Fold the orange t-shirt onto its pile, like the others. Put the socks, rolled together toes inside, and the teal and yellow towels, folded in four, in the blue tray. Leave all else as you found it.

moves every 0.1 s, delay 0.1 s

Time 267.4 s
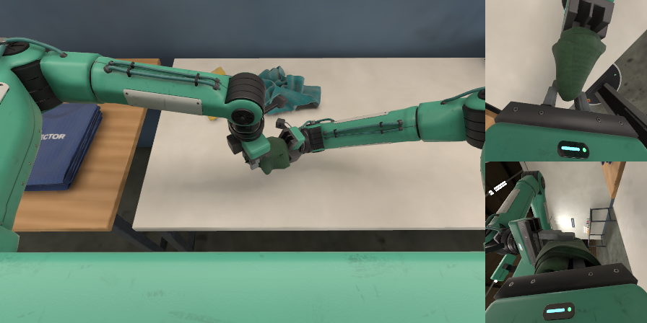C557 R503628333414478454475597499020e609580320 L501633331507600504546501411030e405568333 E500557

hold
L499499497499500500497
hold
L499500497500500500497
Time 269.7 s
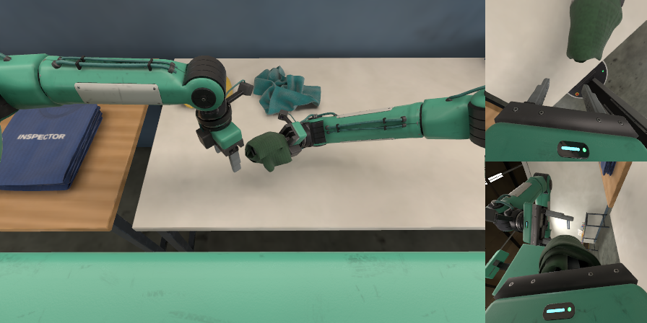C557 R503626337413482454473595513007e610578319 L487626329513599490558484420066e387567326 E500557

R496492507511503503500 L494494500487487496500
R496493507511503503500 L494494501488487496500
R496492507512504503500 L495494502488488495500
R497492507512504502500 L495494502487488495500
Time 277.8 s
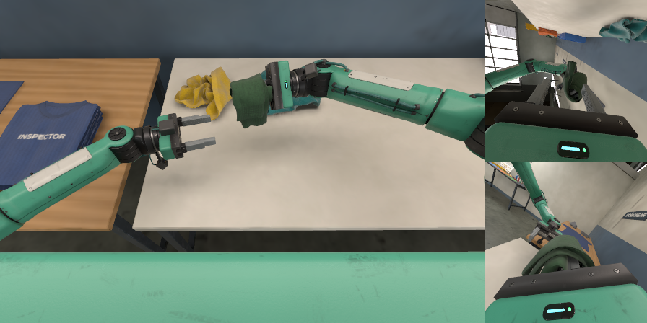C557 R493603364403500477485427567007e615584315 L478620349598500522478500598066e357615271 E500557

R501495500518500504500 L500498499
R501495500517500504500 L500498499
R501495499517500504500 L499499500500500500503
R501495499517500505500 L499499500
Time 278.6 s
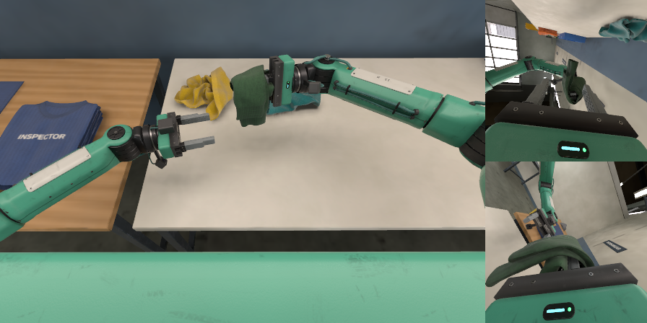C557 R494599365402500478495402522007e615589313 L477620349598500522478500598069e358616271 E500557

R501495499518500504500 L500499500
R501495500517500504500 L499498499
R501495500517500504500 L499498499e503504499
R501495499517500504500
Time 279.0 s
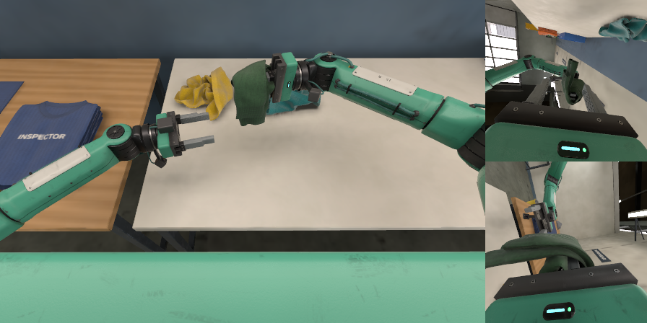C557 R494598365402500478501400495007e615590313 L477620350598500522478500598069e358615271 E500557

R501495499517500504500 L500499500500500500503
R501495499517500504500 L500498500
R501495500517500504500 L500498500
R501496500517500504500
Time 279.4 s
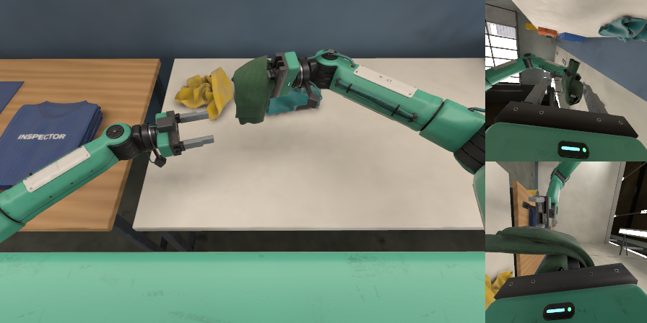C557 R494596365402500478507405470007e615593312 L477619350598500522478500598072e358616271 E500557

R501496499518500505500 L499498500
R501495499518500505500
R501495499517500504500
R501495500517500504500 L500499499
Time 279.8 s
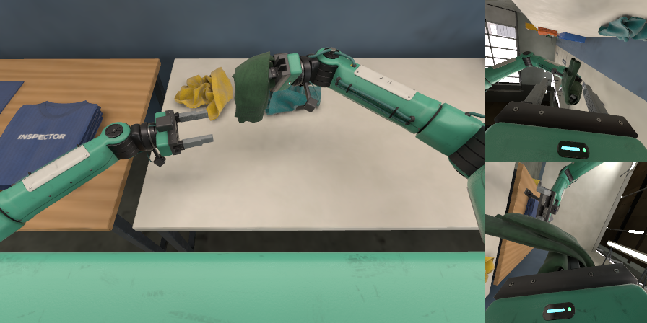C557 R494594365402500478513417446007e614596311 L476619350598500522478500598072e358616271 E500557

R501495500517500504500 L499498500
R501495499517500504500
R501495499517500504500 L500498500500500500503
R501496499517500504500
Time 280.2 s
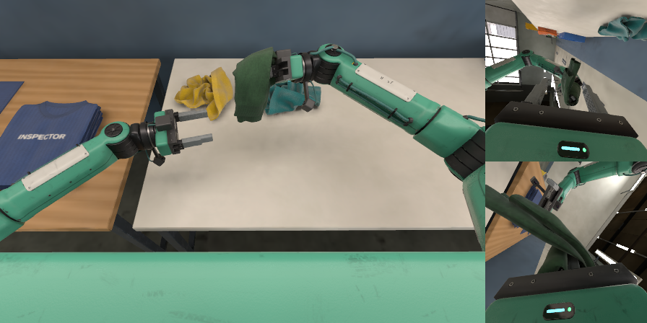C557 R495593366403500478517434427007e613598311 L476619351598500522478500598073e358616271 E500557

R501495500517500504500e497502501 L500499499
R501495500518500504500 L499499499
R501495500518500504500 L499498500
R501496499517500504500
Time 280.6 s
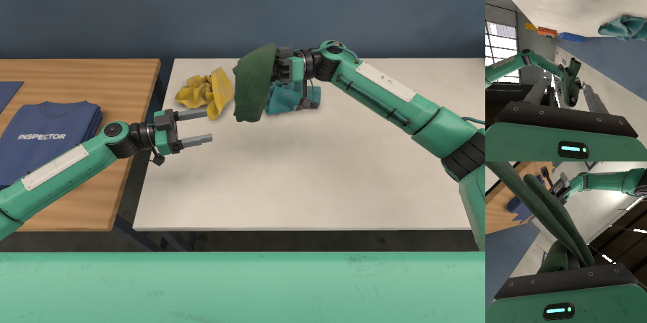C557 R495591366403500478520456412007e612599310 L476619351598500522478500598075e358616271 E500557

R501496499517500504500 L500498500
R501495499517500504500
R501495499517500504500
R501495500517500505500 L499498499
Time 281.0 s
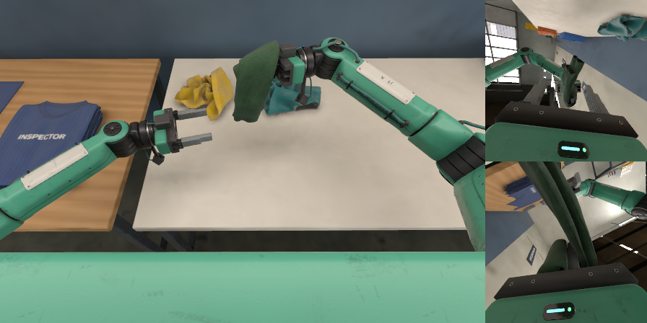C557 R495590366403500478522481404007e611602310 L475618351598500522478500598075e358615271 E500557

R501495500516500504500
R501497499511500502500
R501498498504500501500
hold
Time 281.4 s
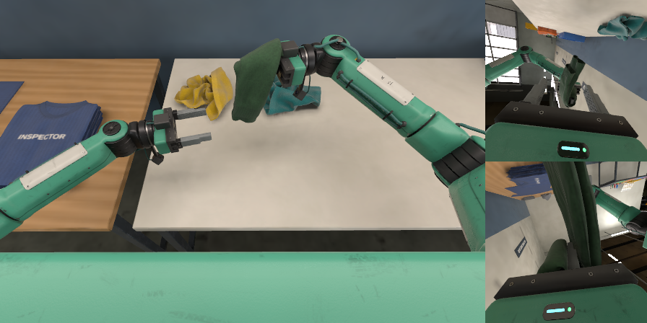C557 R495588366403500478522500403007e610604310 L475618351598500522478500598075e358615271 E500557

hold
hold
R500499499
hold
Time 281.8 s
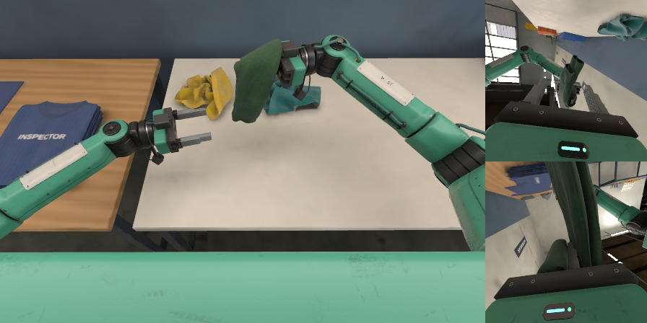C557 R496588366403500478522500403007e610604309 L475618351598500522478500598075e358615271 E500557

hold
hold
hold
hold
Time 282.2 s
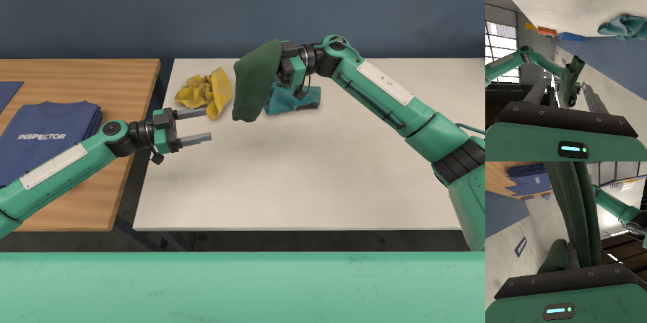C557 R495588366403500478522500403007e610604309 L475618351598500522478500598075e358615271 E500557

hold
hold
hold
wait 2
L511495505
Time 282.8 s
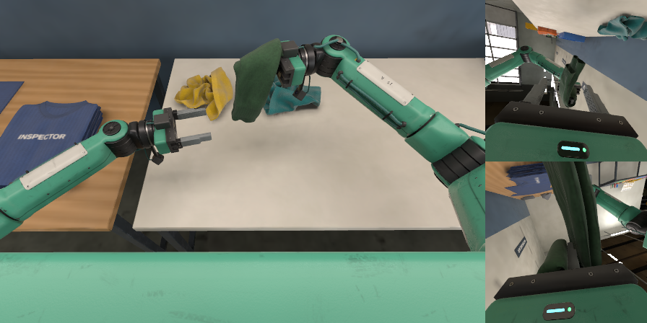C557 R495588366403500478522500403007e610604309 L475618351598500522478500598075e358615271 E500557

L523491511
L528489514
L527490513
L526493510
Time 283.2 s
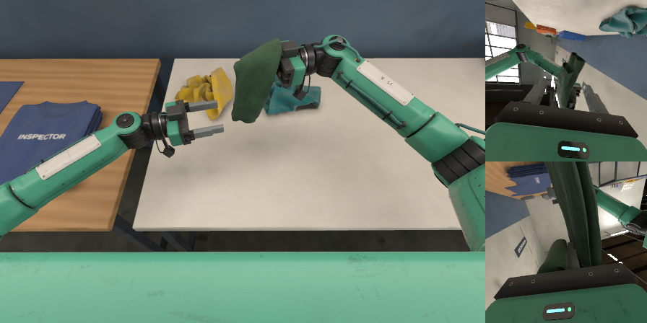C557 R495588366403500478522500403007e610604309 L484615356598500522478500598075e362616278 E500557

L526497506
L526499505
L526499505
L526499505
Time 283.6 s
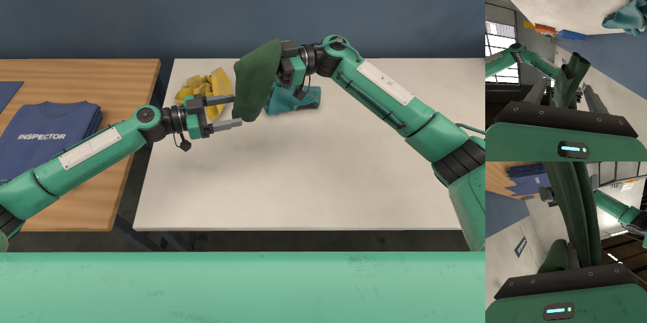C557 R495588366403500478522500403007e610604309 L496614360598500522478500598075e369617287 E500557

L525499504
L515499502
hold
hold
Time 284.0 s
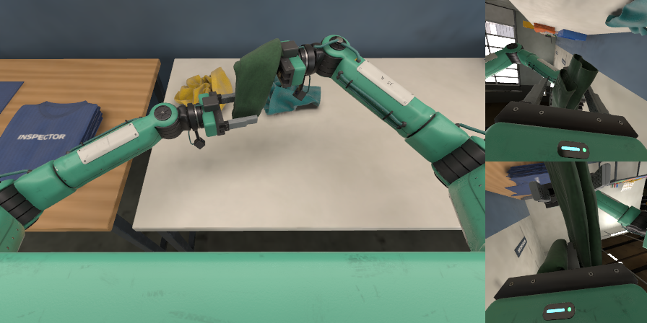C557 R495588366403500478522500403007e609604309 L504614361598500522478500598075e375617294 E500557

L499499498500500500460
L500499499500500500460
L501499499500500500460
L500499499501500500460
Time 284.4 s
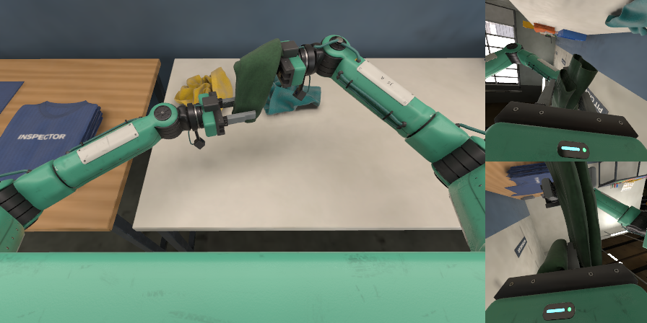C557 R495588366403500478522500403007e610604309 L504614361598500522478500598036e375617294 E500557

L500499499501500500468
hold
hold
hold
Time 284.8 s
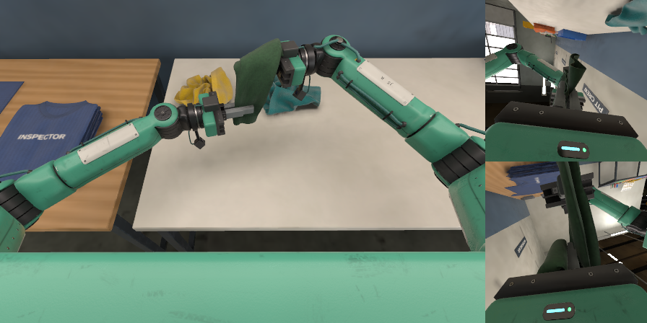C557 R495588366403500478522500403007e610604309 L504614361598500522478500598004e375618294 E500557

R500500499 L501498496498500500500
R500506499 L504495483492500498500
R500511499 L507492470487500496500
R500514498 L508490463484500496500
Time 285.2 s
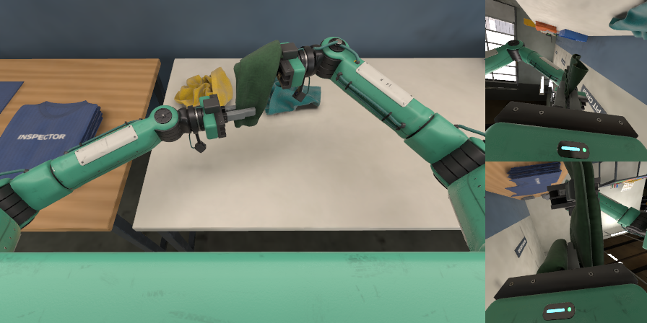C557 R495590366403500478522500403007e610604309 L505613357598500522478508597004e374616294 E500557

R500514498 L508490462483500496500
R500515499 L509491462483500496500
R500515499 L509489465483500496500
R500516499e498504499 L506481479482500496500
